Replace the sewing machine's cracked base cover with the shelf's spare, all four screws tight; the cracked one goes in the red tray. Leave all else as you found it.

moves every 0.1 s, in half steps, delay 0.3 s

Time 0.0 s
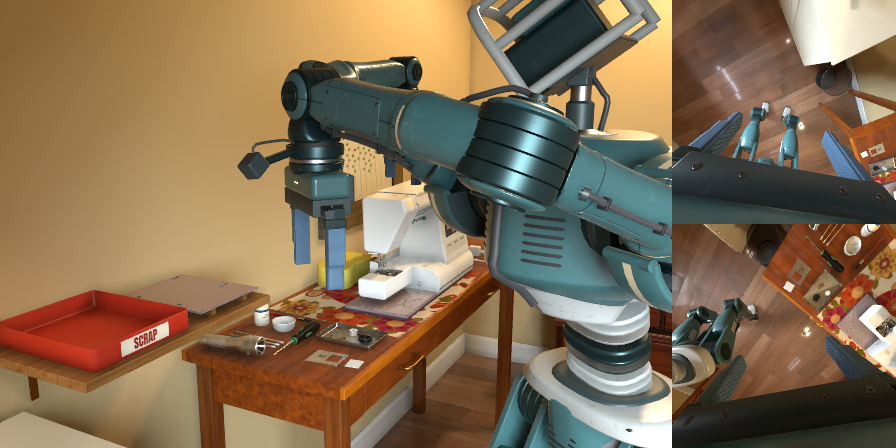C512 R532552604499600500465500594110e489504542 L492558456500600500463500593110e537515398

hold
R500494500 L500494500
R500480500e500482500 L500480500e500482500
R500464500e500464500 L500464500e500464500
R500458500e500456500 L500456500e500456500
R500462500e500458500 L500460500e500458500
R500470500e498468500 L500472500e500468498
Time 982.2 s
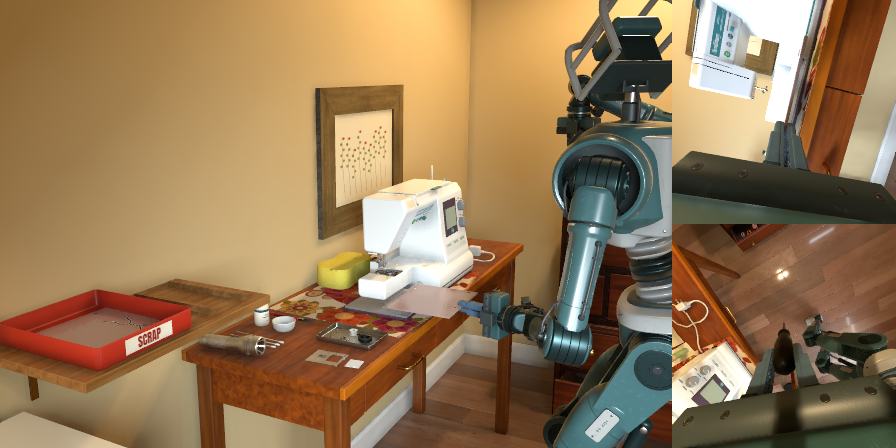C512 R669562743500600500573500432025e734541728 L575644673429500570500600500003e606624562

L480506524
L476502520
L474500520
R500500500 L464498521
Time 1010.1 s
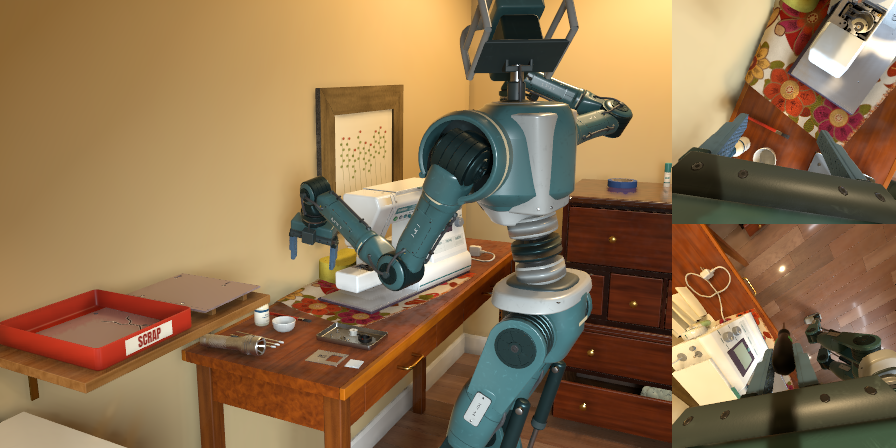C512 R621550746500600500566500425025e684529724 L482618686499592540592516465096e531602617

L539516551514528479500e483484512
L539516549514526479505
L536516547514524481500
L532514541511520483500
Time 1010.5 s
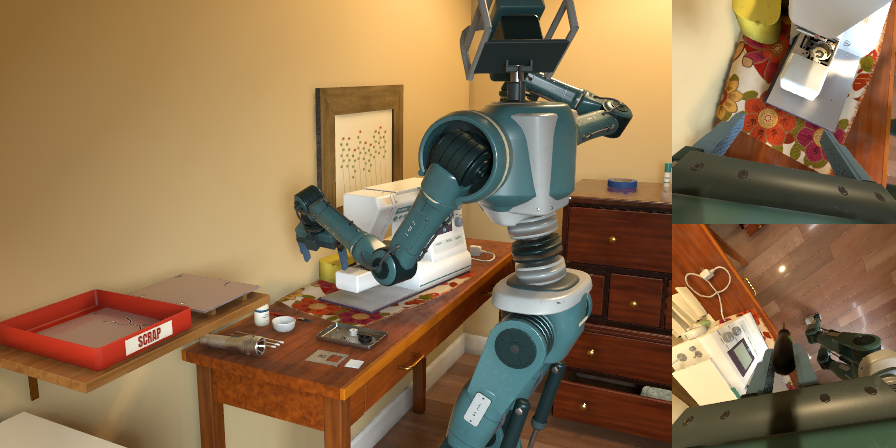C512 R621550746500600500566500425025e684529724 L491622697523585547585506448105e527599619

L521508528507514489500
L511504513506508495500
L504502504502504498500
L502500502
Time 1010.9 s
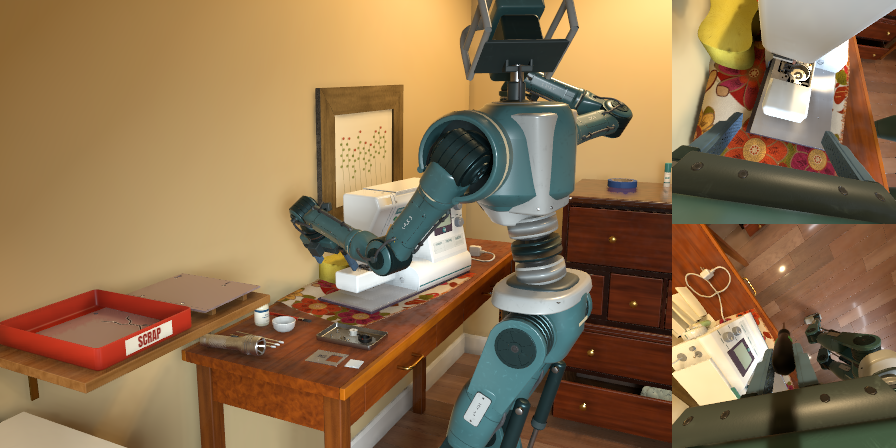C512 R621550746500600500566500425025e684529724 L498624706540578548577500436110e525595624

Le493500495
hold
hold
hold
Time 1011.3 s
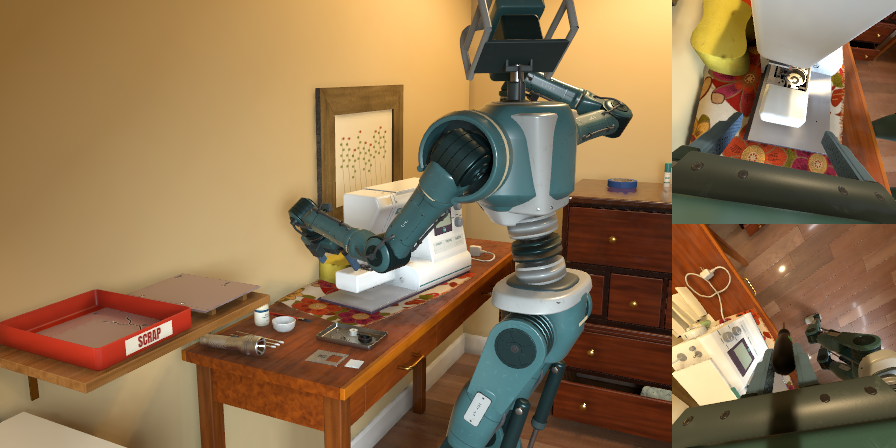C512 R621550746500600500566500425025e684529724 L498625706542577548575500434110e525595624

L509520513
L520542526
L525550534
L523546532
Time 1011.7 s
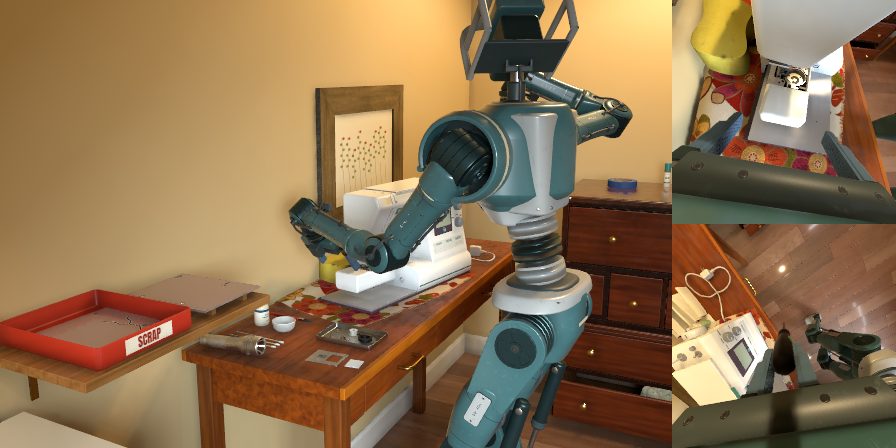C512 R621550746500600500566500425025e684529724 L499626707542577548576500435110e525594624

L518538524
L516530519
L513526515
L513524515
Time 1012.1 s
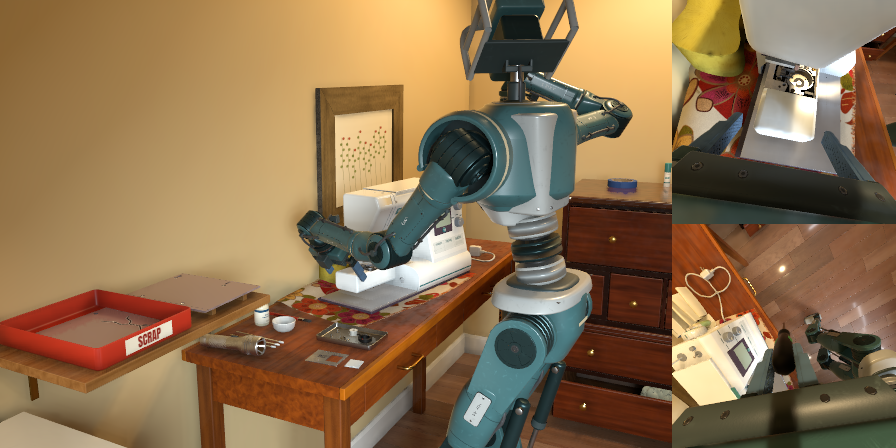C512 R621550746500600500566500425025e684529724 L504636714542577548575500434110e527593628

L509514509
hold
L500500500
L500500500500500500460
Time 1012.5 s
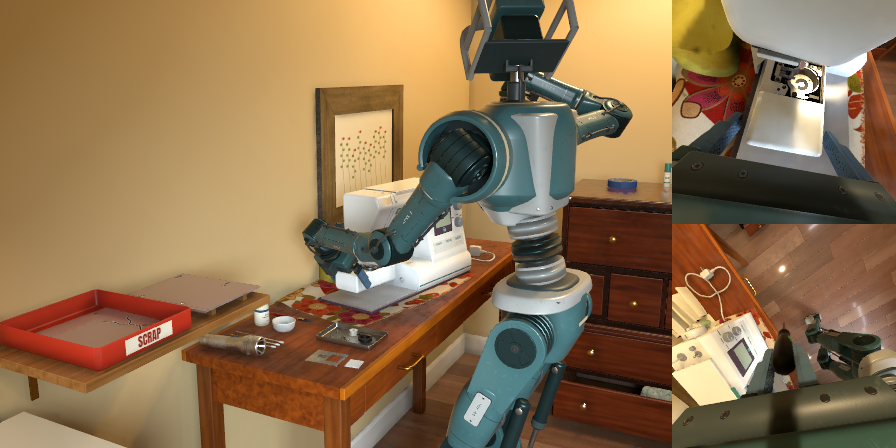C512 R621550746500600500566500425025e684529724 L507641717542577548575500434110e527592629

hold
hold
hold
hold
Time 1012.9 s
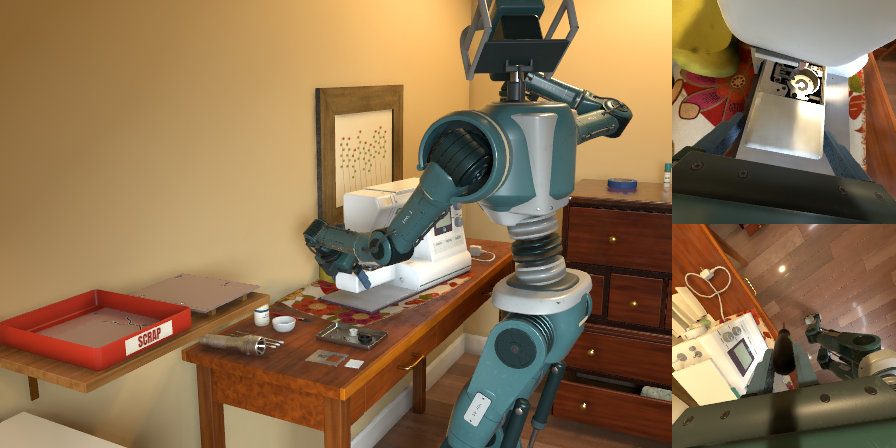C512 R621550746500600500566500425025e684529724 L507641717542577548576500434096e527592630

hold
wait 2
L500500498502498500500
L504500496
L507500491502496500500e504518482
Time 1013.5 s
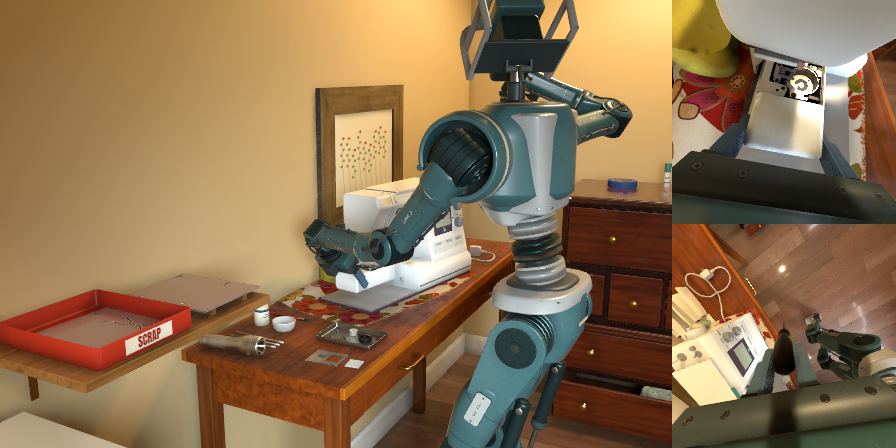C512 R621550746500600500566500425025e684529724 L507641717542577548575500434083e528592630

L511500489502494500500e508524475
L515498485500494500500e514526475
L518498482500492500500
L518498482500492500500
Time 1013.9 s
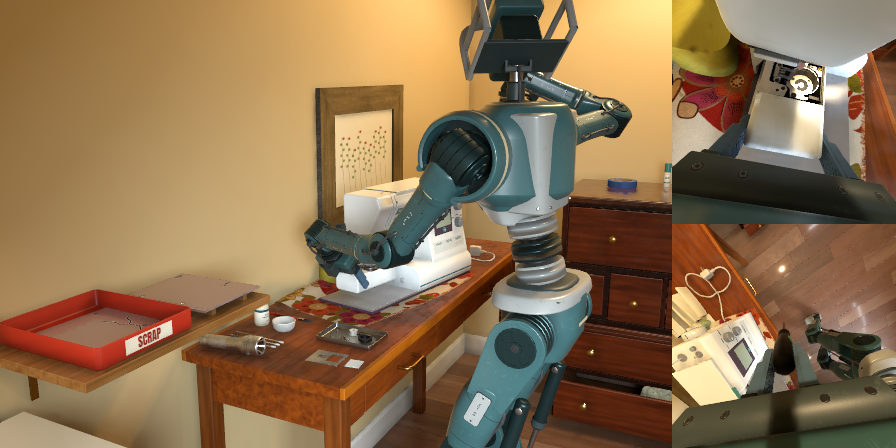C512 R621550746500600500566500425025e684529724 L507641716542577549576500435083e528594627

L518498482502492500500
hold
L509498493
hold
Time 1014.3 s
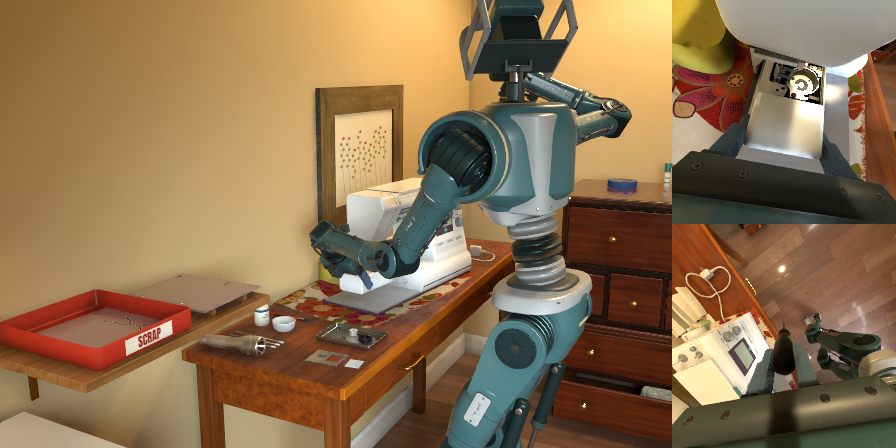C512 R621550746500600500566500425025e684529724 L510641713539577550579500438083e531599623

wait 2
L506498497e497504490
Le489504485
Le486504481
L509498493502496500500
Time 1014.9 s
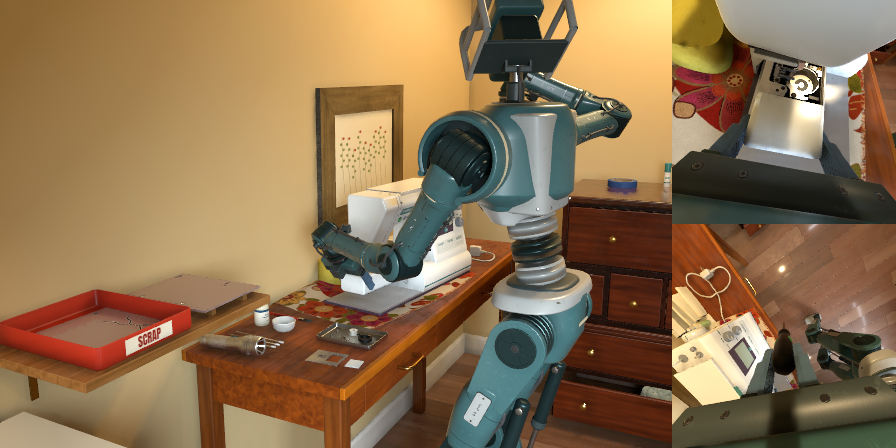C512 R621550746500600500566500425025e684529724 L511641712539577551579500439083e531599622

L515498489502494500500
L522498482502492500500
L528498475502490500500
L533498471502488500500
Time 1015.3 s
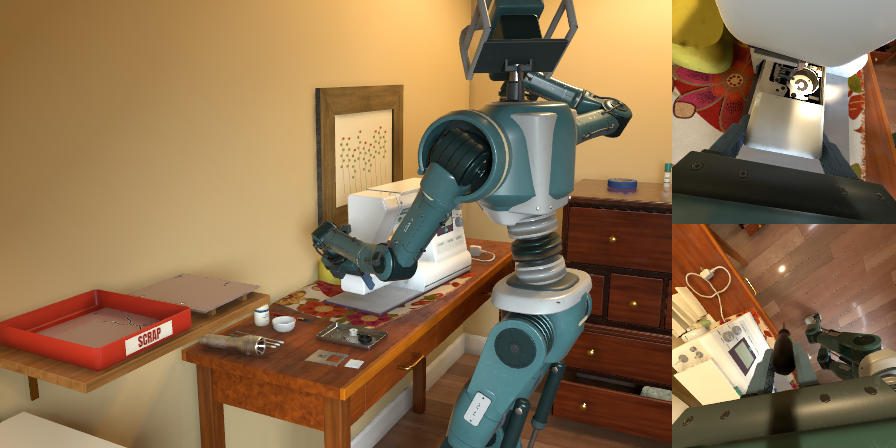C512 R621550746500600500566500425025e684529724 L511641712539577551579500439083e529599620

L530498473502490500500
L520498482502492500500
L520498482502494500500
L522498480502492500500
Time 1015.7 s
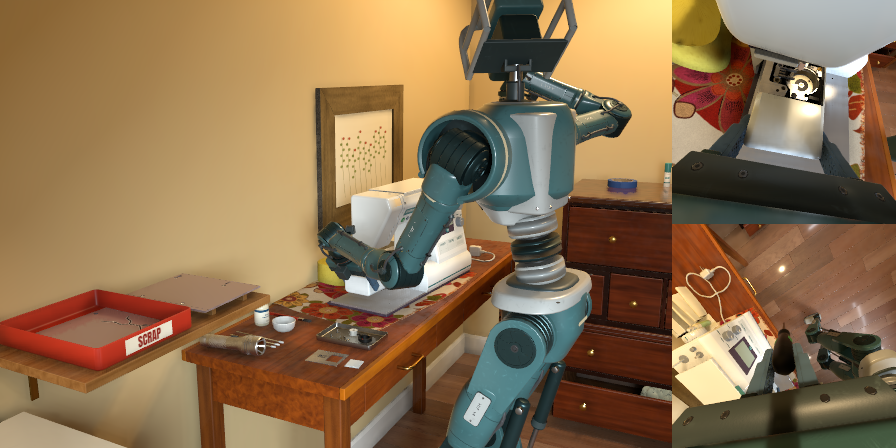C512 R621550745500600500566500425025e685529724 L515641708536577553583500444083e534604615

L524498478502492500500
L522498480502492500500
L520498480502494500500
L518498482502494500500
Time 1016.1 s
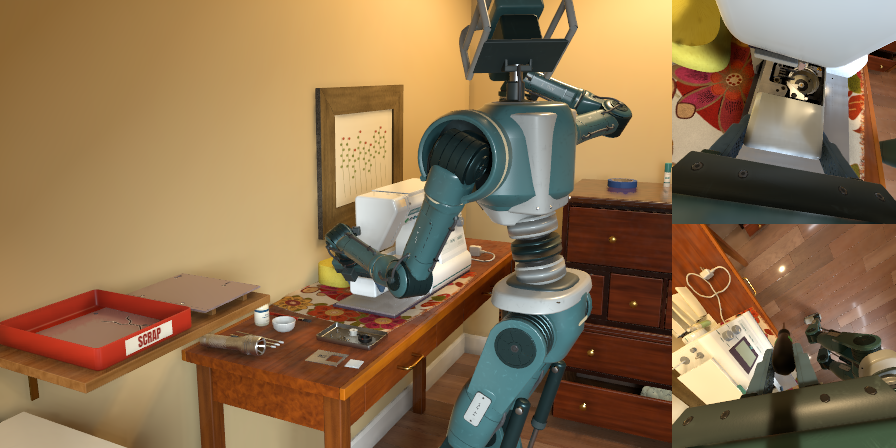C512 R621550746500600500566500425025e684529724 L518641705534577554585500447083e538607610

L518498482502494500500
L515498485e510512477
L513498487502496500500e500508476
L511498489e496506478
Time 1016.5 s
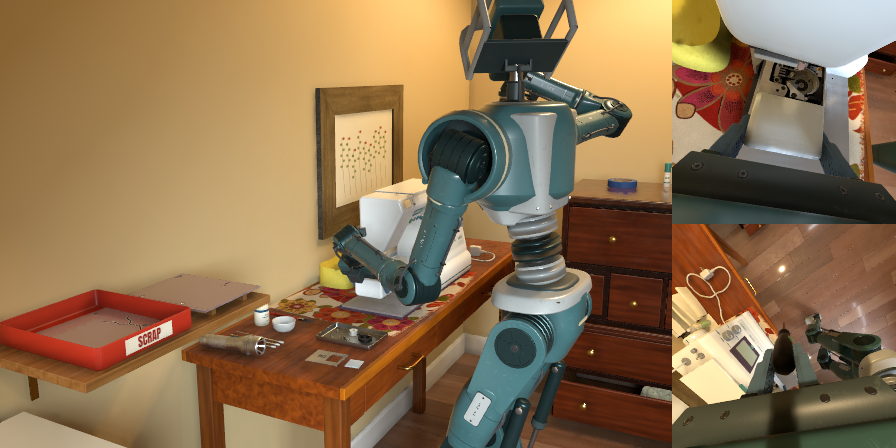C512 R621550746500600500566500425025e684529724 L521641703532577555587500451083e541609607

Le496504480
hold
hold
L504498496
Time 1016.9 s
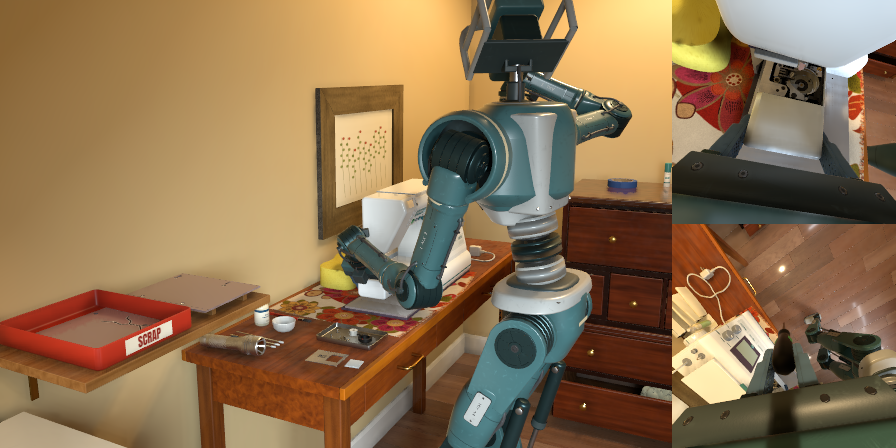C512 R621550746500600500566500425025e684529724 L523641701531577556588500452083e540610604

L500500500502498500527
hold
L500500500
hold
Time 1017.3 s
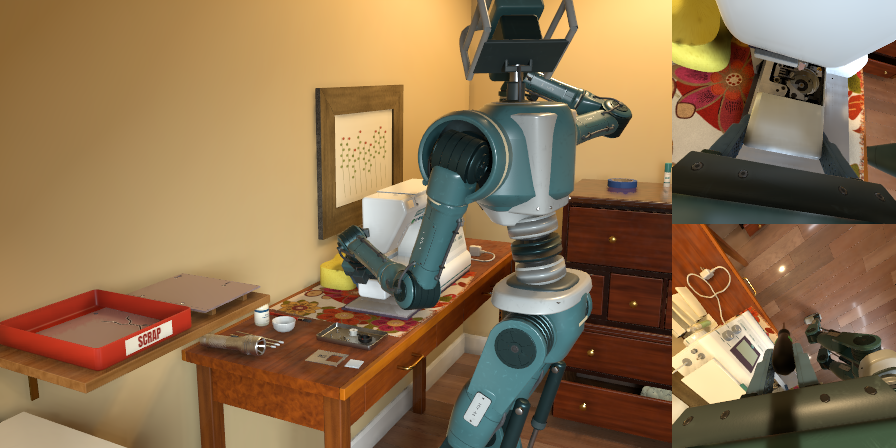C512 R621550746500600500566500425025e684529724 L523641701531577556588500452083e539610604

hold
hold
L500496498
L493480485
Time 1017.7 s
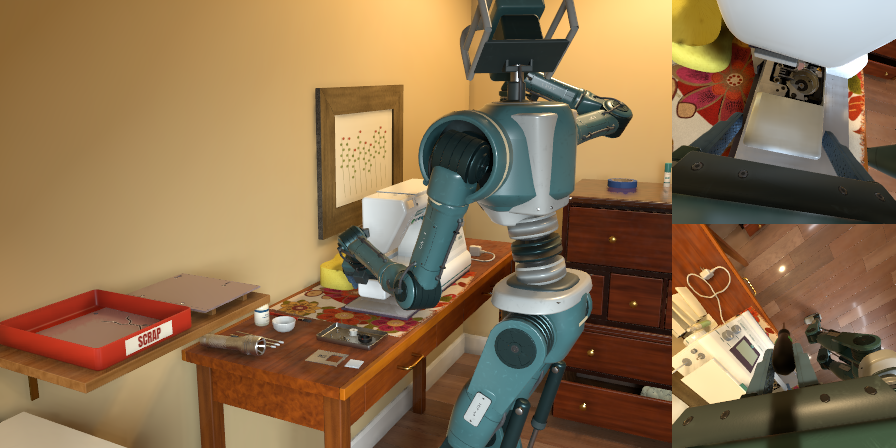C512 R621550746500600500566500425025e684529724 L522641701530577557588500453110e540610604

L483462469
L479452464
L481450464
L481454466
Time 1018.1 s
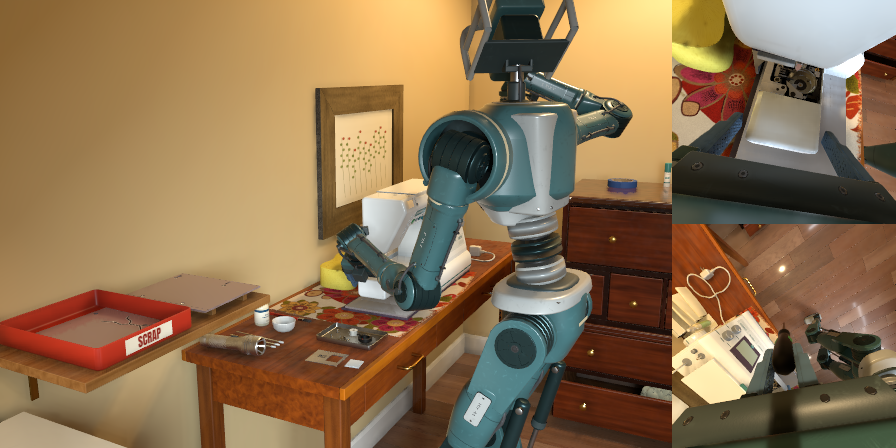C512 R621550746500600500566500425025e684529724 L521638699530577557588500453110e539610603

L485462471
L490474481
L495486490
L498494496
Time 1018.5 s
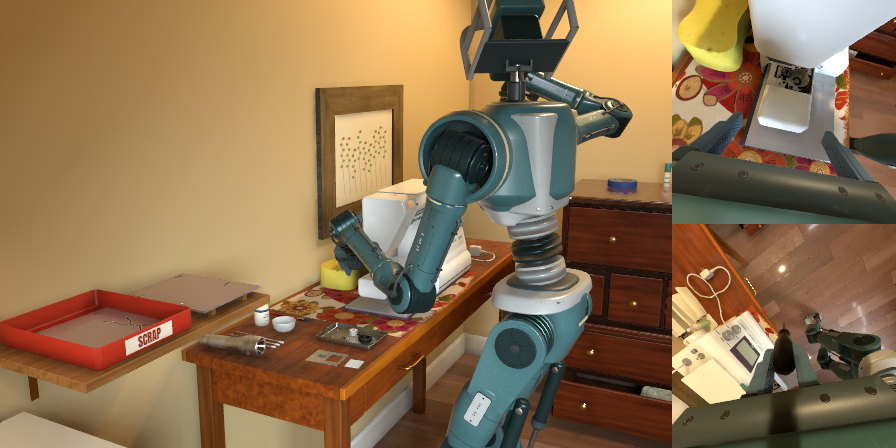C512 R621550746500600500566500425025e684529724 L517627691530577557588500453110e535610598

hold
hold
hold
L478490482493490511494
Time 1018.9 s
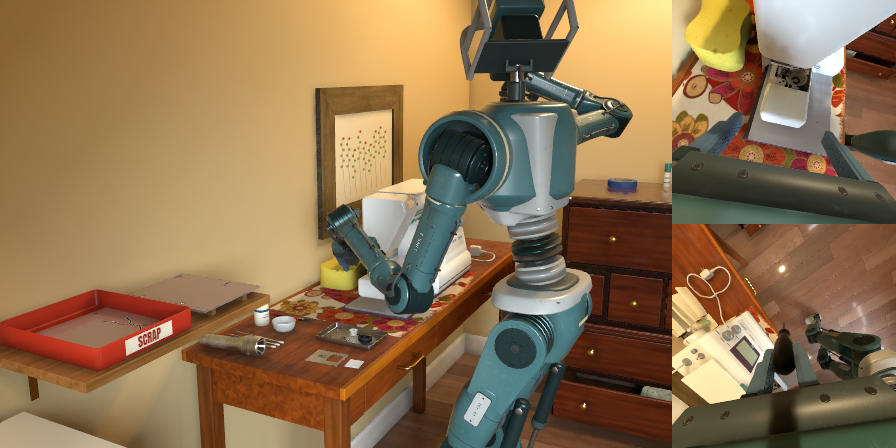C512 R621550746500600500566500425025e684529724 L516625689530577557588500453110e534610597

L455480464488478519487
L448476459486474521500
L448476459484474524494
L448476459484474524500
L448474457484474524493e483496493
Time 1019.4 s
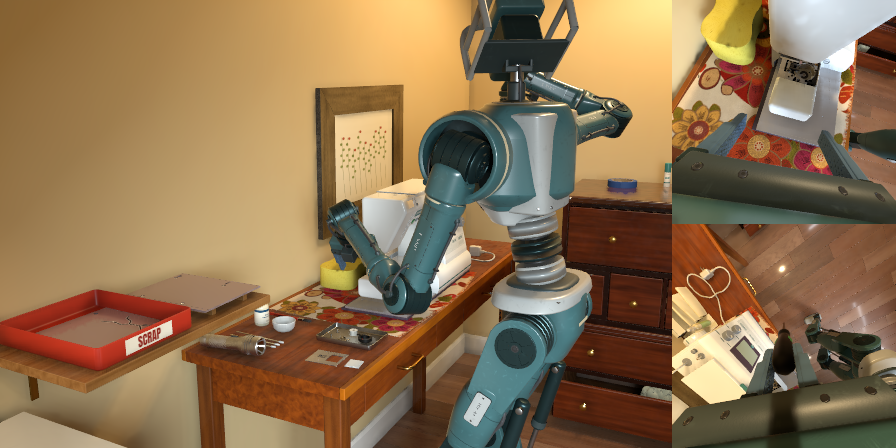C512 R621550746500600500566500425025e684529724 L511623685520581555592505460097e533610595

L448474457484474524500e484494495
L448474457484474522494e479492494
L448474457486474521500
L450474456486474523493
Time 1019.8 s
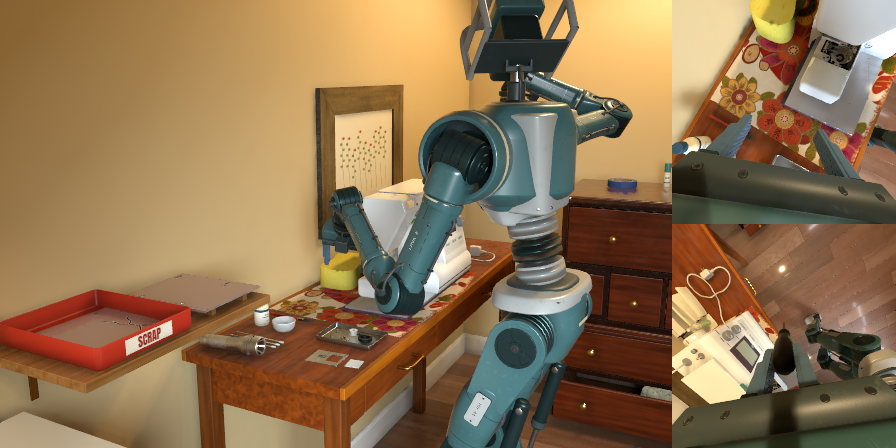C512 R621550746500600500566500425025e684529724 L499617675492589545596519479084e528609592

L450474454484474524500
L450472454484474524494
L450476456484474524500
L452478458484476522494
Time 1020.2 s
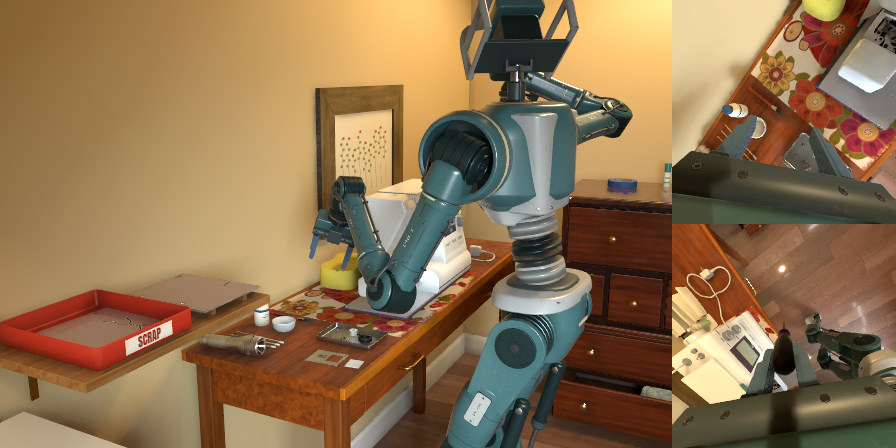C512 R621550746500600500566500425025e684529724 L487611665469589532594535496071e522606591

L452480458484474522500
L452482458484474524496
L454486458484474524500
L454486460486474523496e498500504
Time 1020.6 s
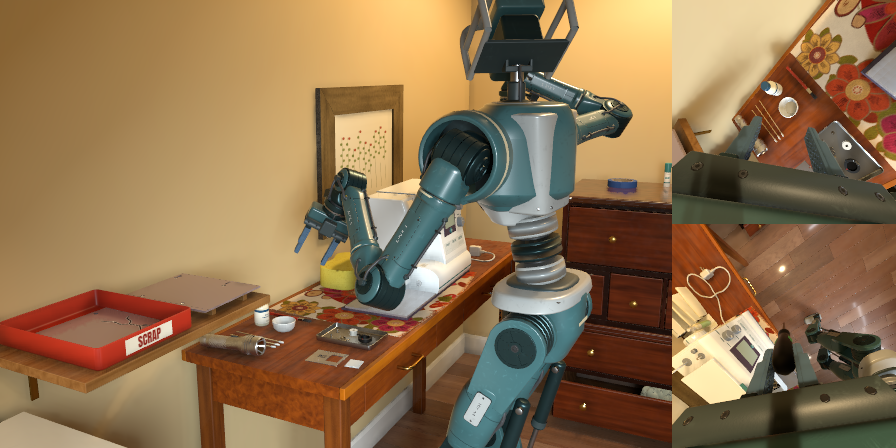C512 R621550746500600500566500425025e684529724 L476605656449585513586550508059e517603590

L456488462486474523500e509506511
L458492462484474524496e505502508
L458492462484474524500e496496502
L459494464484474524496e501500506
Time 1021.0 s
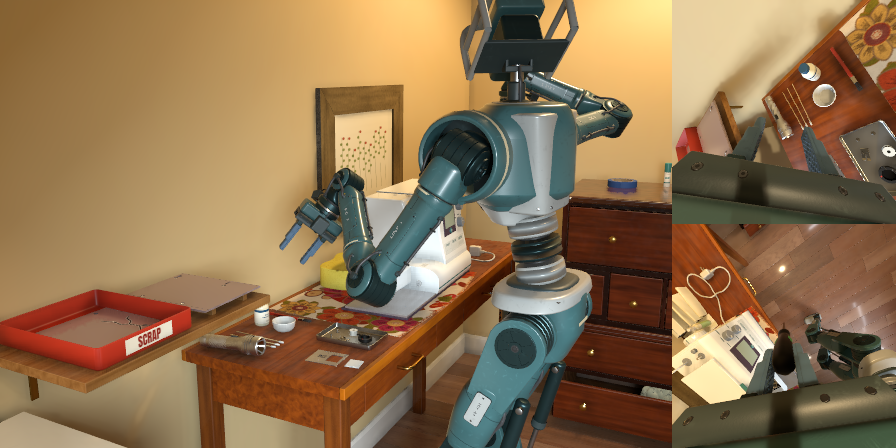C512 R621550746500600500566500425025e684529724 L466602647434575492573566518051e515602590

L459494464486474523500e511506513
L461494463486474521497e520510518
L461492463484474522500e522510520
L461492463484476524496e520508522
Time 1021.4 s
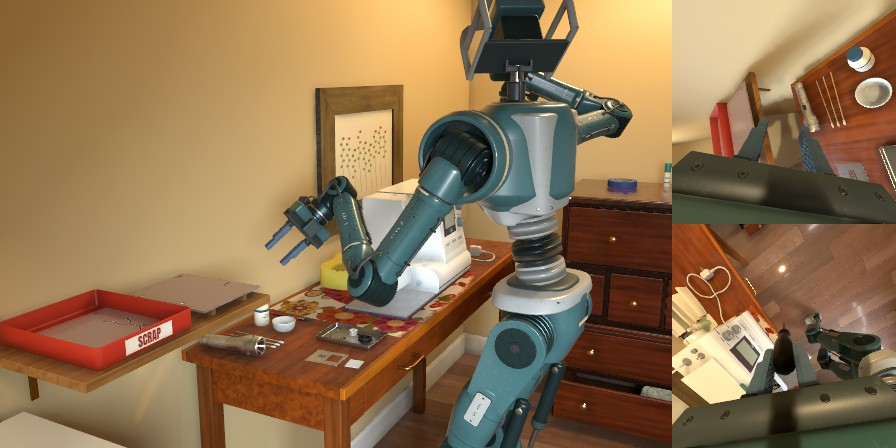C512 R621550746500600500566500425025e684529724 L458601639426562473558578521043e515602590

L463492465484476524500e518506524
L463494465484474524496e514502527
L463494465486474523500e513500529
L467496465486476523500e509498527
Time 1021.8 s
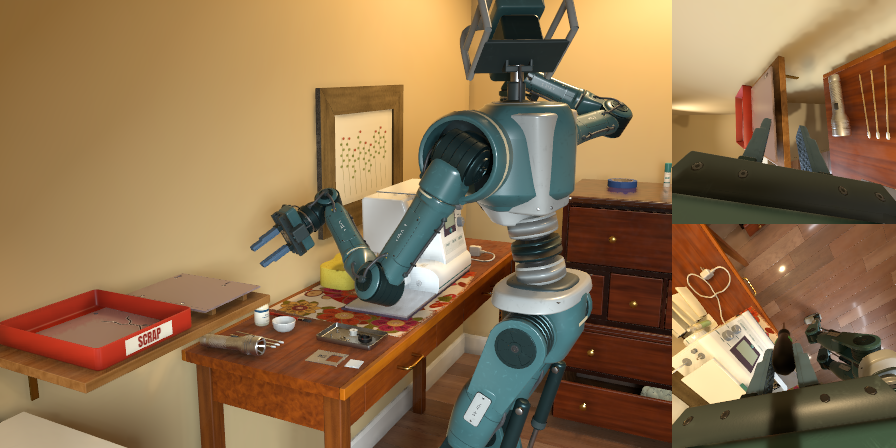C512 R621550746500600500566500425025e684529724 L448599630425543450537590521036e520604596

L471504468489482517500e499496514
L475512470493488511500e492496499
L482520474497494506500
L488526479498498502497
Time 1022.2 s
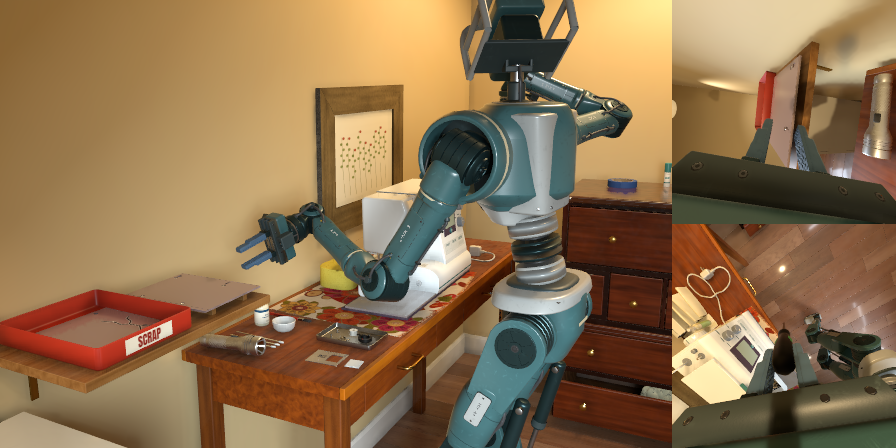C512 R621550746500600500566500425025e684529724 L441598623430524432518597516032e522604601

L493520487500500500497
L495510492
hold
L500502500
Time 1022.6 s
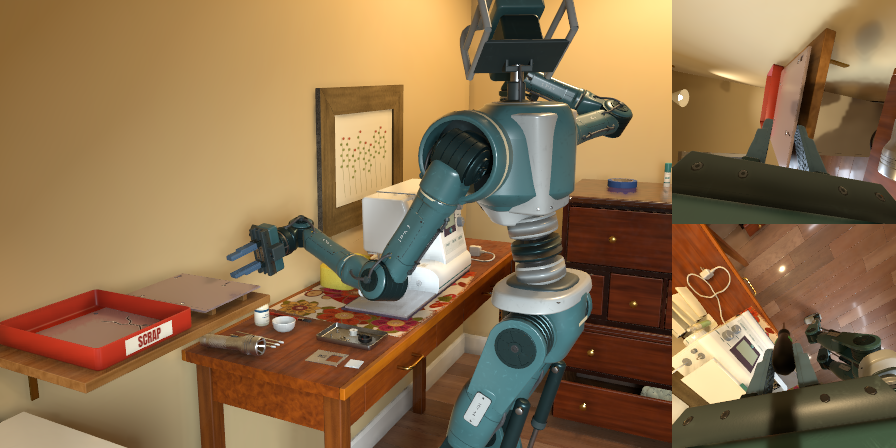C512 R621550746500600500566500425025e684529724 L437602618432519429514598514029e521604599

hold
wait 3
L494502499
L490506497
L489506495
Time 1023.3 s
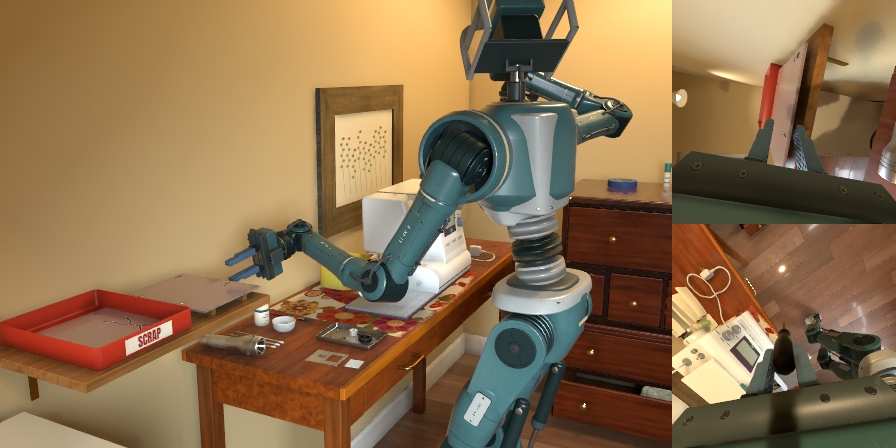C512 R621550746500600500566500425025e684529724 L437603617432520429514598514029e521604599

L493504493
L495502488
L493502487
L491502485
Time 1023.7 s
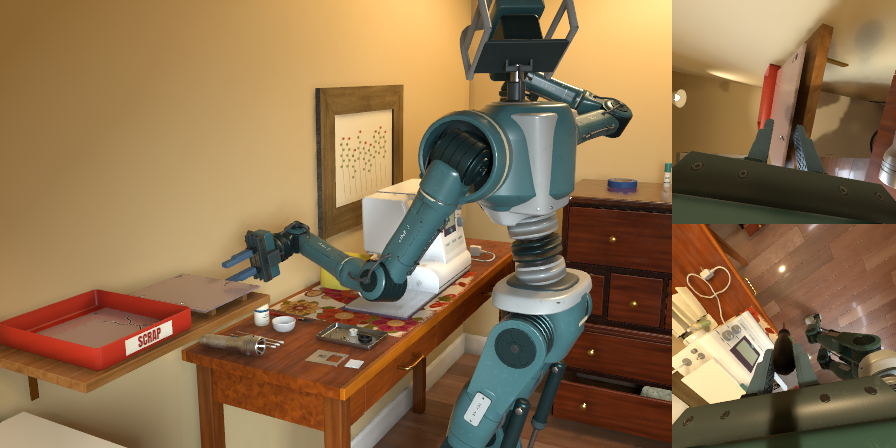C512 R621550746500600500566500425025e684529724 L435604616432520429514598514029e520604598

L490500483
L492500483
L493500485
L495500490
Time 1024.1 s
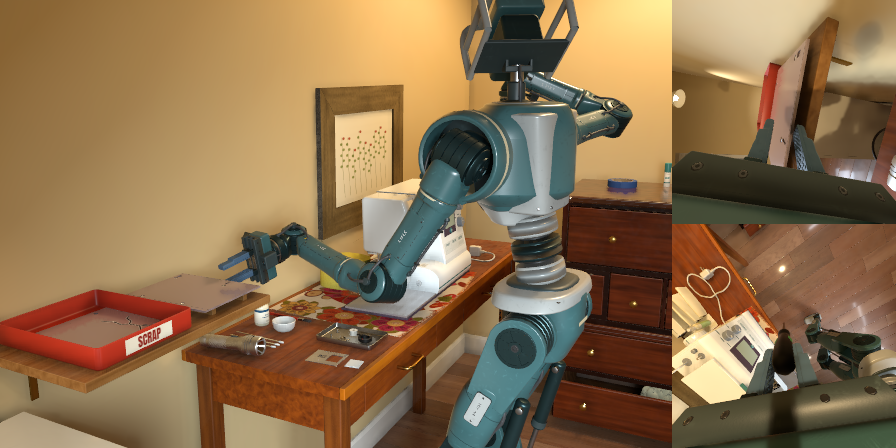C512 R621550746500600500566500425025e684529724 L433604613432520429514598514029e520604596

hold
hold
L498504502494500505493
L497508506491500509485
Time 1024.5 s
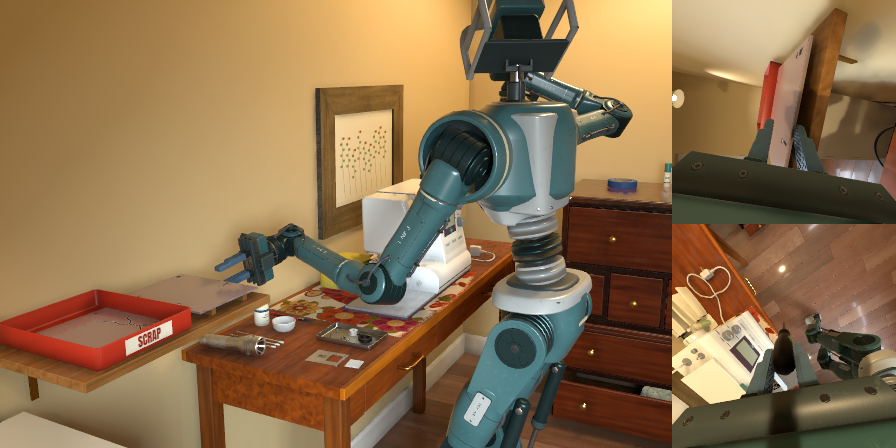C512 R621550746500600500566500425025e684529724 L432604611432520429514598514029e520604595

L499508506487500511500
L500506504487500513494
L502506500487500513500
L500504500487500511500
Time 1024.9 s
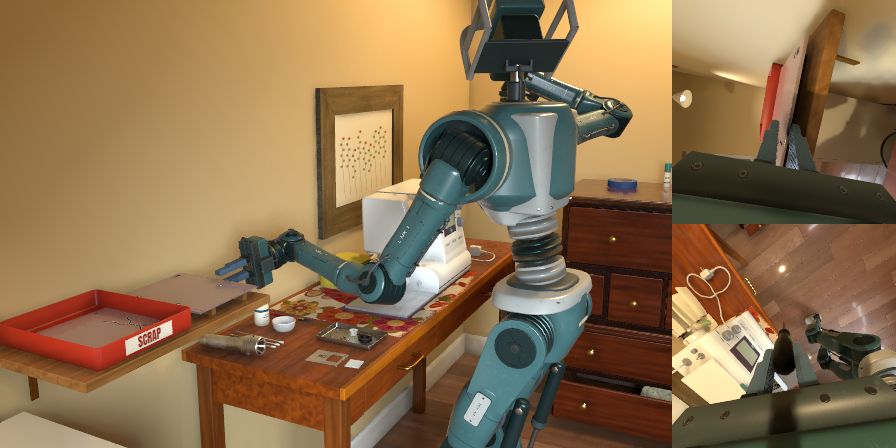C512 R621550746500600500566500425025e684529724 L431606612431512428508599508014e519604595

L500502500493500507500
hold
hold
L500500500500500500503
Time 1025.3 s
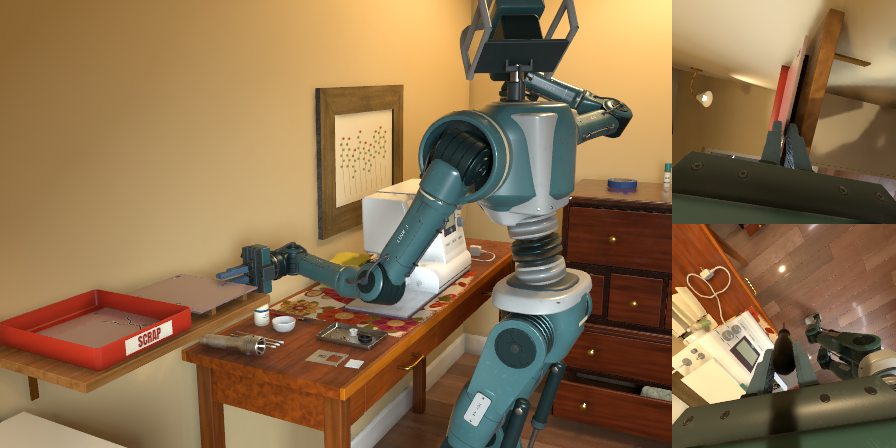C512 R621550746500600500566500425025e684529724 L432607612431500428500600500009e519604595

L500502500500500500503
L500502500500500500488
hold
hold
hold
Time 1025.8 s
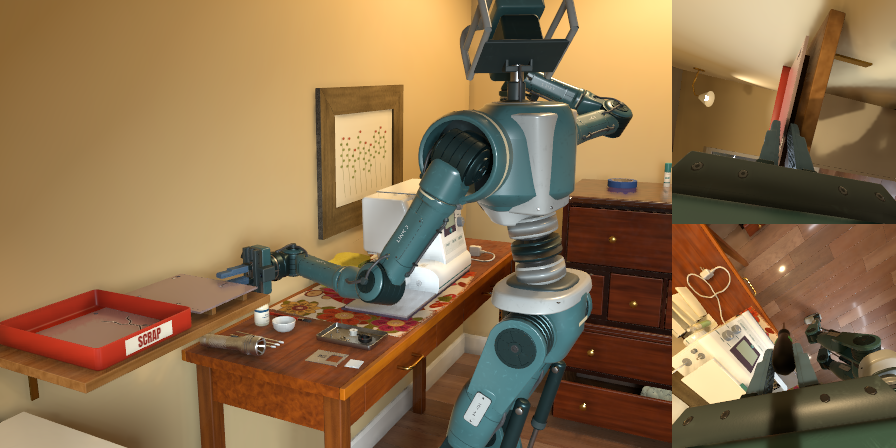C512 R621550746500600500566500425025e684529724 L432607612431500428500600500012e519604595

hold
hold
L500496500
L500490500
L500482500
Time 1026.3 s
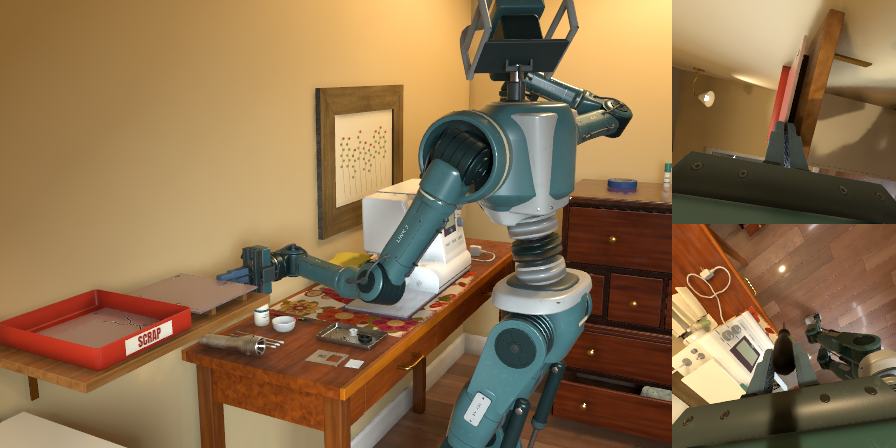C512 R621550746500600500566500425025e684529724 L432607612431500428500600500003e519604595

L500476500
L500472500
L500474500
L500482500
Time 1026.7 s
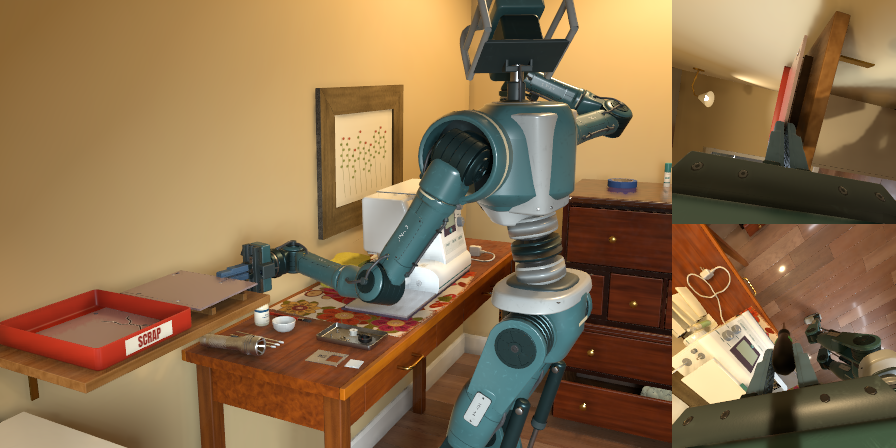C512 R621550746500600500566500425025e684529724 L432604612431501428500600500003e519604595

L500488500498500502500
hold
hold
hold
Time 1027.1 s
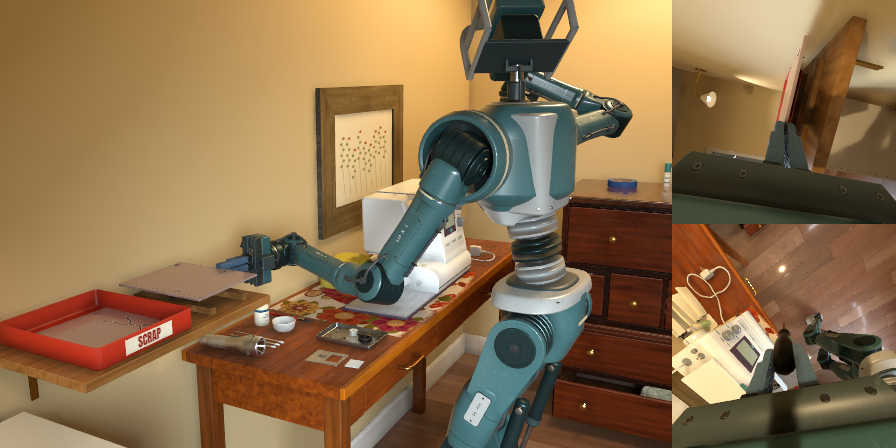C512 R621550746500600500566500425025e684529724 L432600612431500428500600500003e518604594

B496499501
B484497504
B468493508
B456491512
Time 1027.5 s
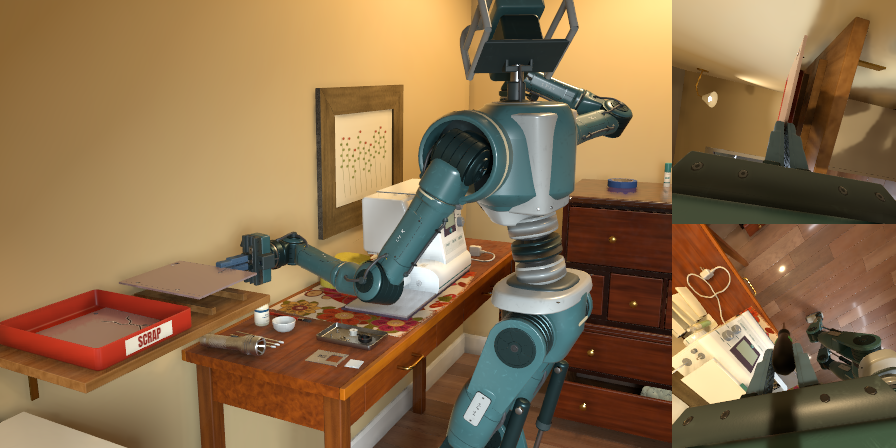C512 R621550746500600500566500425025e685529724 L432600611431500428500600500003e519603594

B451490513
B454490512
B464492509
B479495506
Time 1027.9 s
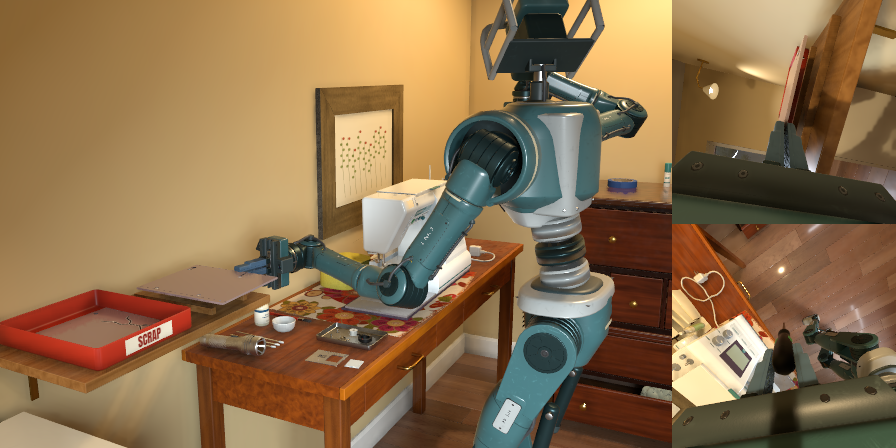C512 R634550739500600500569500427025e697529720 L449599599433500426500600500003e536603585

B492497503
B493494502
B484486504
B473478506
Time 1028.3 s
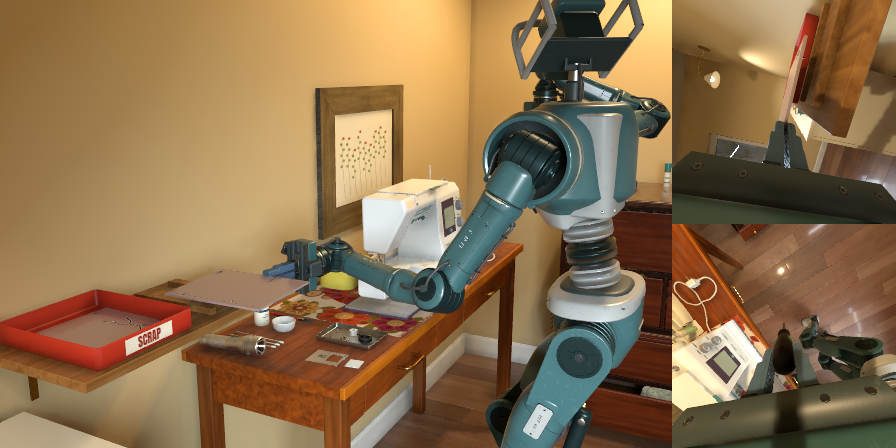C512 R642550736499600501570501429025e706529717 L460599592435500424499600500003e546604579

B465472508
B461469509
B461469509
B465472508
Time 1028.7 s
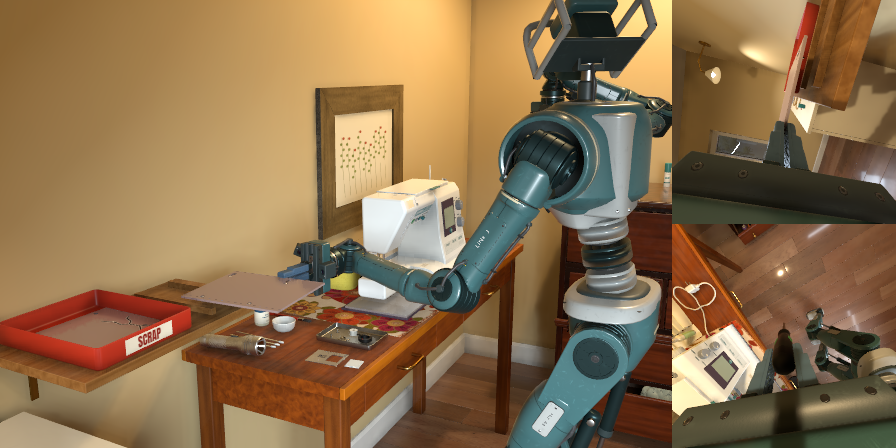C512 R653550738500600500571500430025e717529721 L473599591436500423500600500003e561603580

B471476507
B479483505
B488491503
hold
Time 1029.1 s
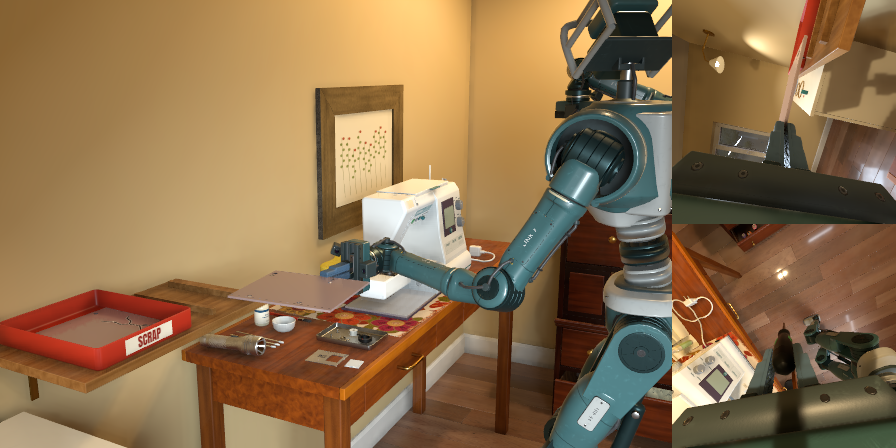C512 R668550741500600500573500431025e731529724 L492599590438500422500600500003e577604580

hold
hold
hold
hold
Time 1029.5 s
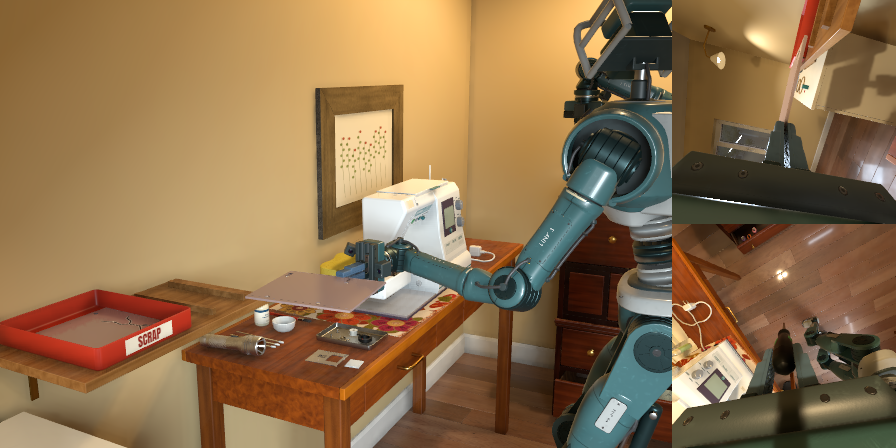C512 R673550742500600500573500432025e738529726 L497599590438500421500600500003e585604581

hold
hold
L524500526500516500500
L547502552500530500500
L556502561498536502500
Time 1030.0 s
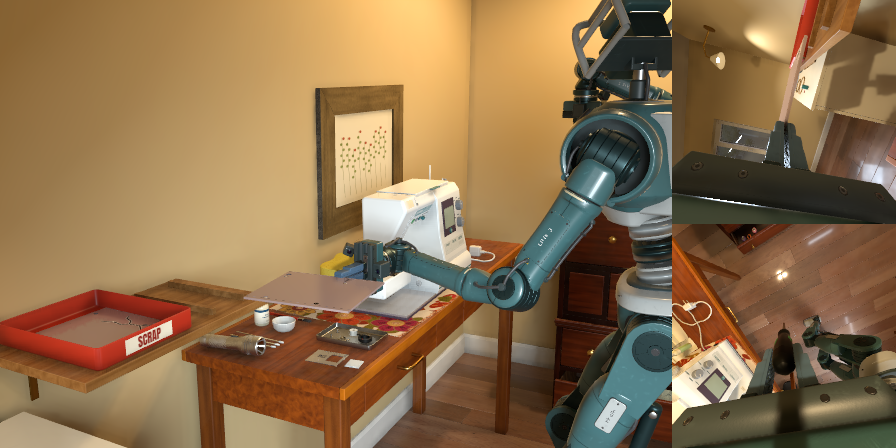C512 R672550742500600500573500432025e737529726 L497599590438500421500600500003e585603581

L552500560498536502500
L551502558498536500500
L549502556498534500500
L549502554500534502500
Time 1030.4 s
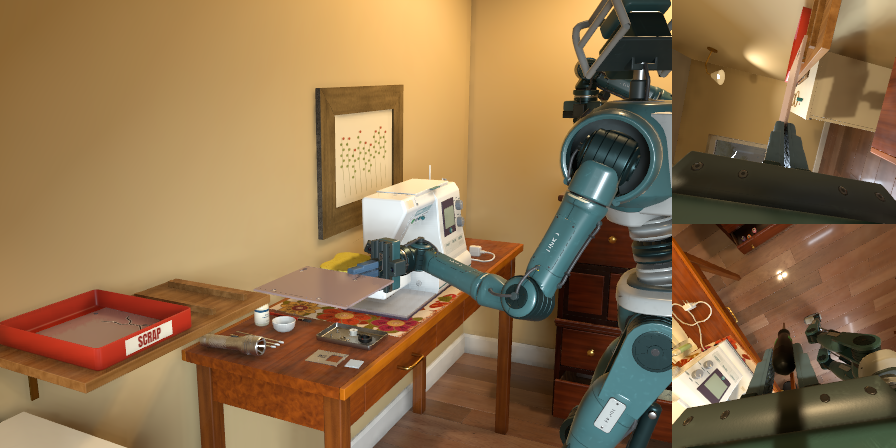C512 R672550742500600500573500432025e737529726 L505600599425500434500600500003e593608576

L547502554500536502500
L545502554500536500500
L543502552500536500500e513500465
L541502553500536502500
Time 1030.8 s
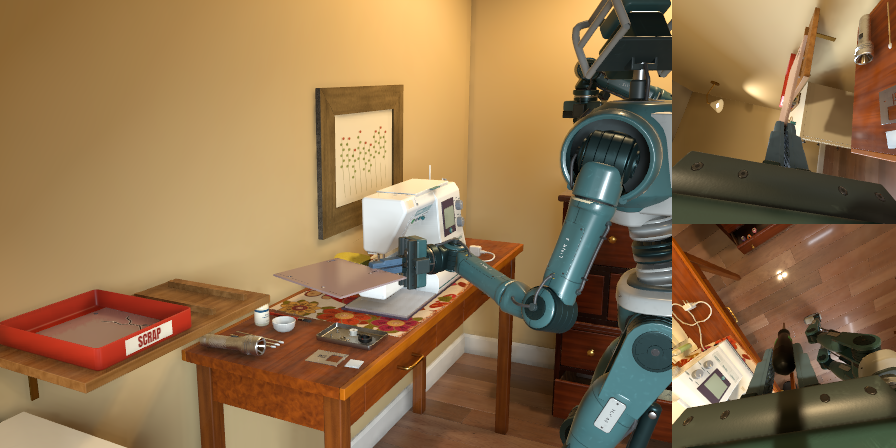C512 R672550742500600500573500432025e737529726 L516600611410500457500600500003e601611570

L541502551498536502500
L539500549498536500500
L539502549500536500500
L540506545500536502500
